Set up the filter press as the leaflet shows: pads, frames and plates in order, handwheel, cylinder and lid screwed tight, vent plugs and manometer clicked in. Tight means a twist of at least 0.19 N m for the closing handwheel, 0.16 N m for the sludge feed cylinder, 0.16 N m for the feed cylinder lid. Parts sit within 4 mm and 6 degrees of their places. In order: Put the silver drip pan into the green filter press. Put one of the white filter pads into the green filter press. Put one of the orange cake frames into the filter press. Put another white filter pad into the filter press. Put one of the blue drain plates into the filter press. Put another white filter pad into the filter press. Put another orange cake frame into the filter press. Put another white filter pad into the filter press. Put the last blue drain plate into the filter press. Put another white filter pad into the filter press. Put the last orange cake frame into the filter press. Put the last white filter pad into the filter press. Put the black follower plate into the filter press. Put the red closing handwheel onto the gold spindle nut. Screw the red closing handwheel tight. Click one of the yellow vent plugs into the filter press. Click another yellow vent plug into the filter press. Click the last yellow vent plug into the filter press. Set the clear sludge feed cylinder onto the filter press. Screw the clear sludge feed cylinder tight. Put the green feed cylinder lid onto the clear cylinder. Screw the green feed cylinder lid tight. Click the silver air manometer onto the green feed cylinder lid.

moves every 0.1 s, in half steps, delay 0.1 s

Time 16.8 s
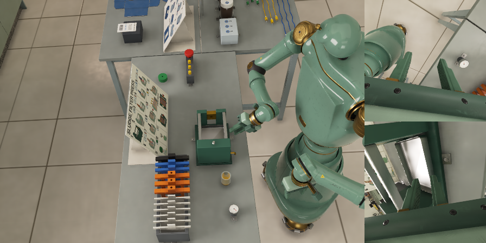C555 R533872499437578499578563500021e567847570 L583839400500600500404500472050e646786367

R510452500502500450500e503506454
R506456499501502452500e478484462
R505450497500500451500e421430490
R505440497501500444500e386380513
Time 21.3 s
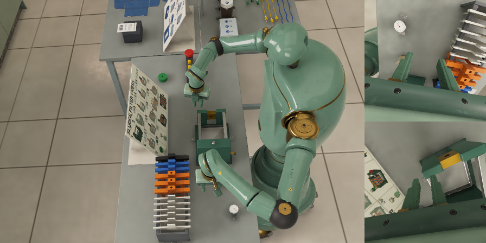C555 R495849531499600501598501483021e522816595 L496844409501600500400501497046e551788365

R537472627500486498500 L381538517
R537470629500484498500e586474601 L382536516
R535470629500484498500e594474592 L391534516
R535472625501484498500e598466581 L416526512
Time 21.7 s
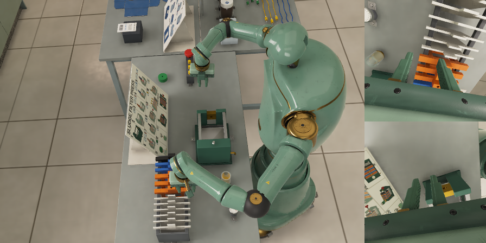C555 R502843558499600499600501494021e540810617 L471852412501600500400501497046e533793378

R533472618501486498500e597460569 L444518507
R527476592502490500500 L472508503
R519486561502492500500 L492502500
R509492531
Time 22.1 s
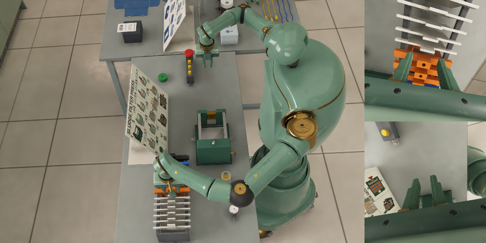C555 R507839576499600500600501502021e556803628 L463854413501600500400501497046e528795383

hold
hold
hold
L500520498502502500500
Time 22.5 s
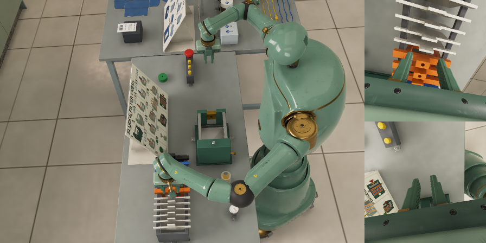C555 R508838579500600500600500503021e557802628 L463854413500600500400500497046e528795383

L497540497
L498548499
L500542500
L502530500
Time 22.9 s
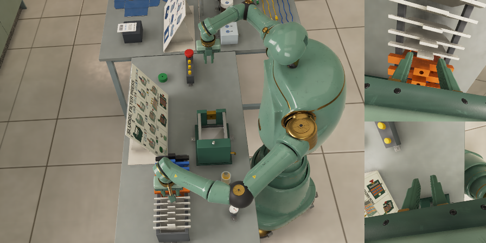C555 R508838579500600500600500503021e557802628 L463864413501600500400501498046e528800385

L502516500500500502460
L500506500500500502460
L500502500500500500469
hold
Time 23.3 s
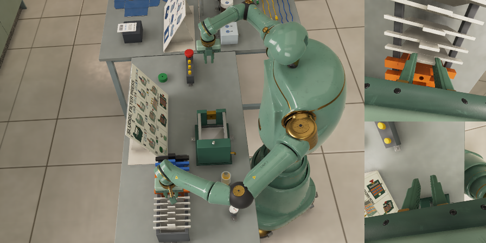C555 R508838579500600500600500503021e557802628 L463865413500600501400500498031e528801385

hold
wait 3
L502480500
L502452500
L502416500
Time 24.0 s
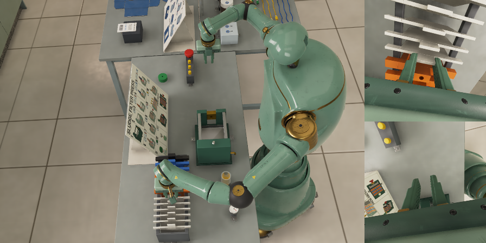C555 R508838579500600500600500503021e557802628 L463861413500600501400500498031e528799384

L502392500
L503384503
L509392510
L522410532
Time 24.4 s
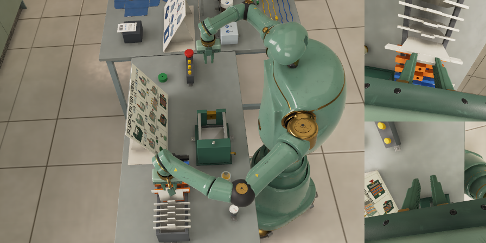C555 R508838579500600500600500503021e557802628 L463838414499600501400499498031e528788382

L538428555
L555450581e497458505
L567468599
L575480607
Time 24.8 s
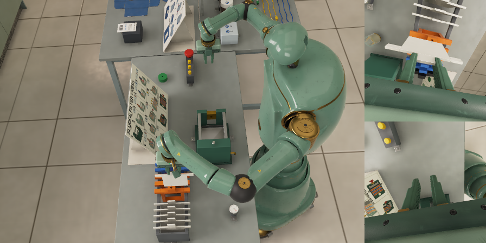C555 R508838579500600500600500503021e557802628 L474827430499600500400499498031e528779383

L576484609
L576488611501502498500
L576488611
L576488611
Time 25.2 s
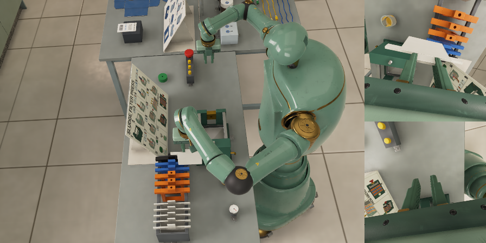C555 R508838579500600501600500503021e557802628 L487824450500600501400500498031e523774390

L574488610
L573490606
L569490598
L553492576
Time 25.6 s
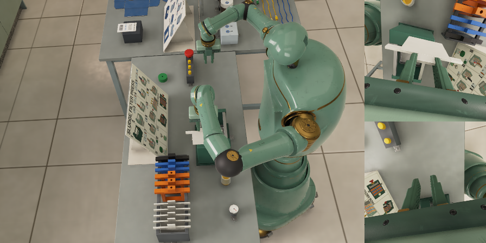C555 R508838579500600501600500503021e557802628 L504822475500600500400500498031e517766405

L535494551501500498500
L519498526
hold
hold
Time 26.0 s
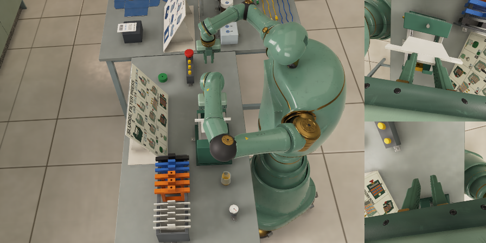C555 R508838579500600500600500503021e557802628 L508821482501600501400501498031e515764411

hold
L501518496
L500540492
L500570492
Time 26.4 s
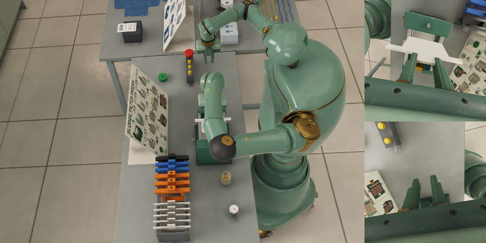C555 R508838579500600500600500503021e557802628 L508824482501600501400501498031e514767410

L501594494
L501604498e489582498
L502600500e493582498
L502582500
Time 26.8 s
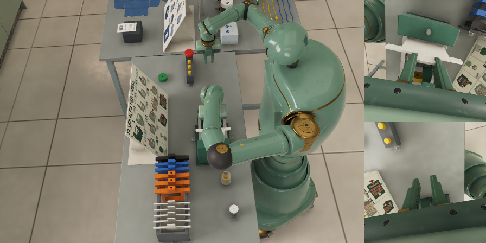C555 R508838579500600500600500503021e557802628 L508844481501600500400501498031e512783409

L500562500
L501538496
L502522491
L501510494
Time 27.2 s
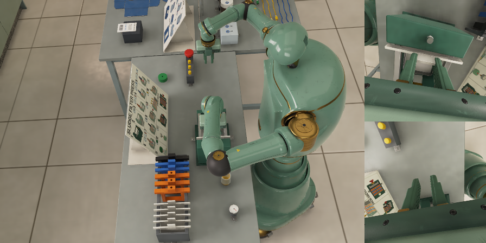C555 R508838579500600500600500503021e557802628 L508856480501600501400501498031e512790409

hold
hold
L500498500500500500515
hold
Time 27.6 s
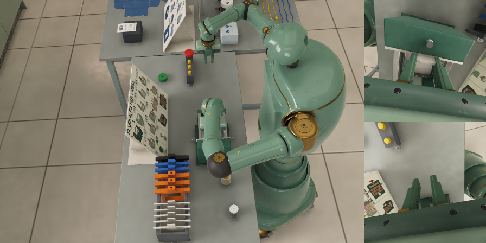C555 R508838579500600500600500503021e557802628 L508857480501600501400501498042e512791409

hold
L502500500
L502496500
L502480500
L500462498
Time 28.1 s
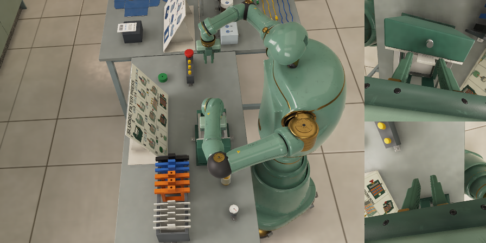C555 R508838579500600500600500503021e557802628 L508856480501600501400501498046e512789409

L489458490
L474466478
L447484453
L424500432
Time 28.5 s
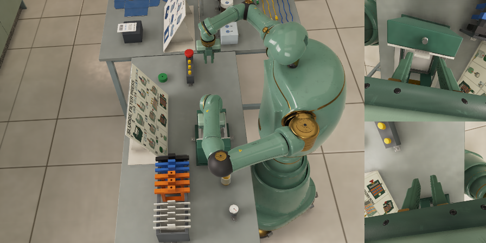C555 R508838579500600500600500503021e557802628 L504848476501600501400501498046e514785404

L411510421
L406516418499498502500
L403518414
L403520414
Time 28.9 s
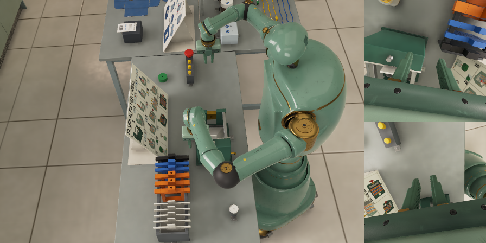C555 R508838579500600500600500503021e557802628 L485851459501600501400501497046e519789395

L406518418
L414518424
L432514442
L456510461
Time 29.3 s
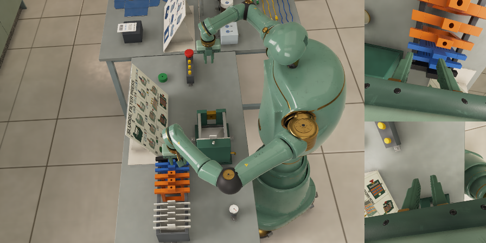C555 R508838579500600500600500503021e557802628 L465855441501600501400501497046e519793395

L479502480
L493500496
hold
hold
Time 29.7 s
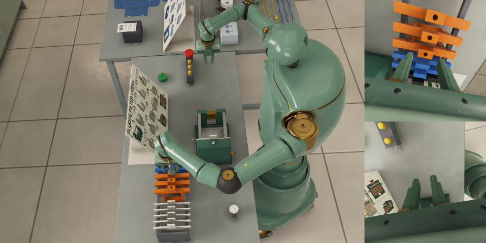C555 R508838579500600500600500503021e557802628 L462856438500600501400500497046e519794395

hold
hold
L502518500
L502536500498500500500
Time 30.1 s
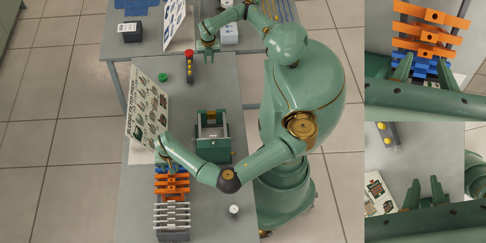C555 R508838579500600500600500503021e557802628 L462857439500600500400500497046e519795395

L502542500
L500538502
L500526500
L502514500500500500460
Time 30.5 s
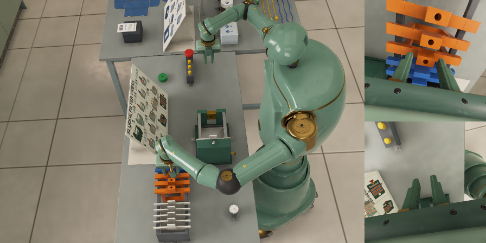C555 R508838579500600500600500503021e557802628 L462865439500600500400500497046e519799397

L502504500500500500460
L500500500500500502460
L500500500500500502490
L500500500500500500490
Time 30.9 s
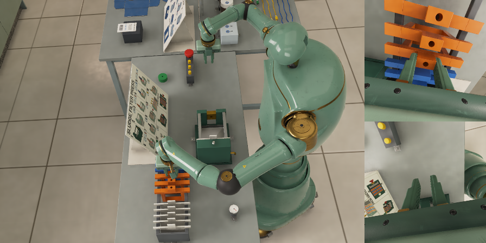C555 R508838579500600500600500503021e557802628 L462866439500600500400500497032e519799396

L502500500500500500490
hold
hold
L500500500
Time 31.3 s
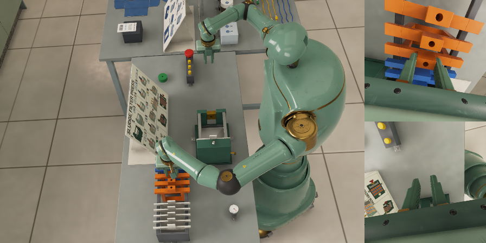C555 R508838579500600500600500503021e557802628 L462866439500600500400500497032e519799396

hold
hold
L500478500
L500454500
L500420500
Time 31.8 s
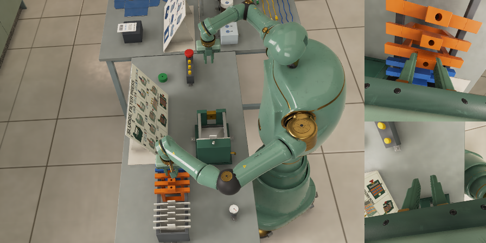C555 R508838579500600500600500503021e557802628 L462861439500600500400500497032e519797396

L502396500
L504382501
L510380506
L527390524
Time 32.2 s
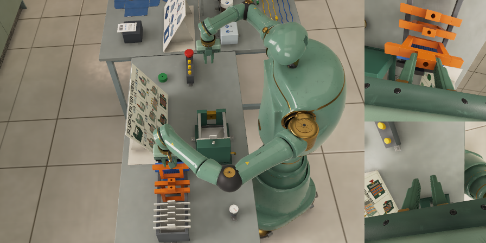C555 R508838579500600500600500503021e557802628 L464835440499600500400499497032e519784394

L543402543
L564422561
L580438573
L588460582500500498500
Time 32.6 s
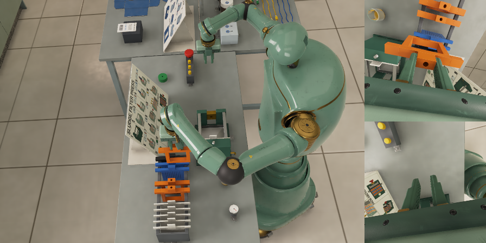C555 R508838579500600500600500503021e557802628 L477820453499600500400499497032e520772395

L591478587
L594498590
L593510588
L591520585
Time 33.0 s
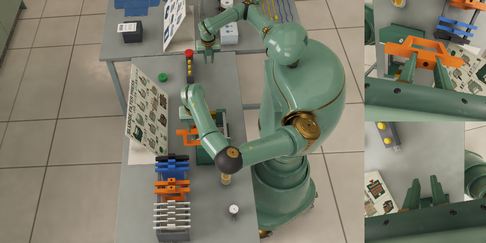C555 R508838579500600500600500503021e557802628 L497820472499600499400499497032e518766402

L582522577
L564520559
L542514539
L523508519
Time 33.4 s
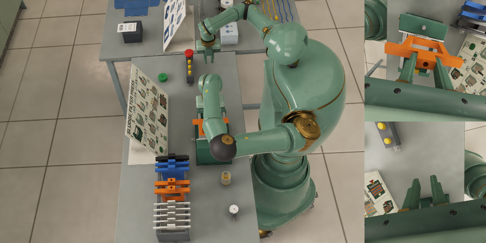C555 R508838579500600500600500503021e557802628 L508824483499600499400499497032e515764412

hold
L502500501
hold
hold
hold
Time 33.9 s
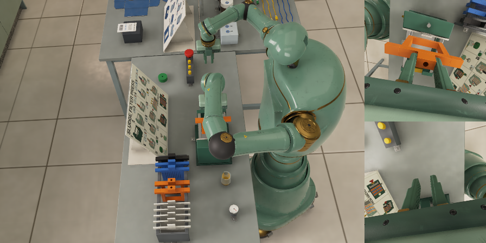C555 R508838579500600500600500503021e557802628 L509824483500600499400500497032e514764412

L500520502
L499546504
L499578504
L500602502
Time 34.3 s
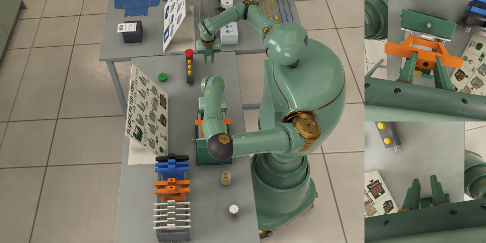C555 R508838579500600500600500503021e557802628 L508834484500600499400500497032e512771414

L502602500502502500500
L502590500
L502568500e498558500
L501546498
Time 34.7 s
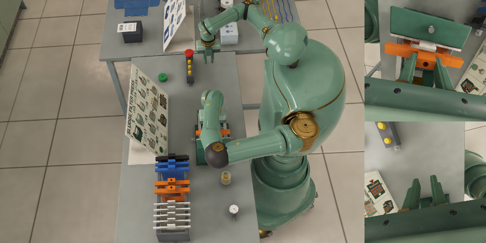C555 R508838579500600500600500503021e557802628 L508855484500600500400500498032e511785414

L501524487
L502510481
L501502485
hold
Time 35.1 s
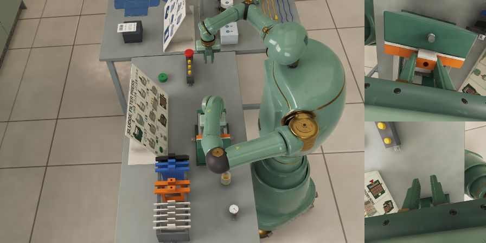C555 R508838579500600500600500503021e557802628 L508857481500600500400500498032e512788411

hold
hold
L502498500500500500514
hold
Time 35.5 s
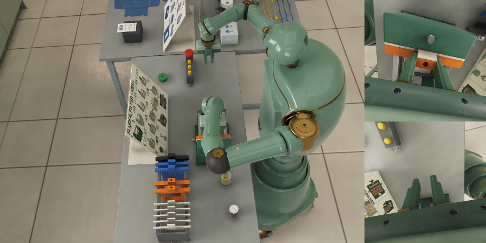C555 R508838579500600500600500503021e557802628 L508857481500600500400500497046e512788411

hold
L500500500
L500496500
L500480500
L500464498
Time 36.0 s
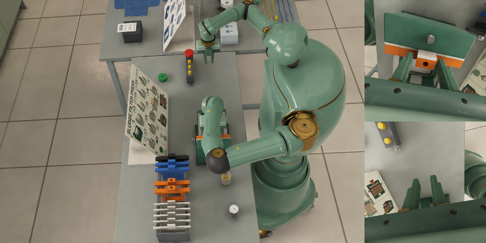C555 R508838579500600500600500503021e557802628 L508854481500600500400500498046e512787411

L495462487
L485468471
L465478443
L449490418
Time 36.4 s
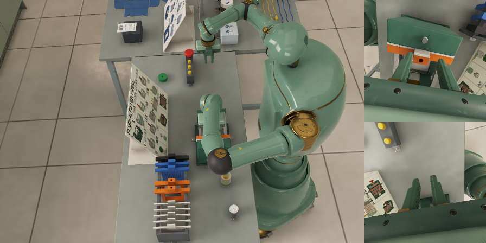C555 R508838579500600500600500503021e557802628 L504849475500600500400500498046e514783405

L439502400498500500500
L435510392
L435512392
L433514393
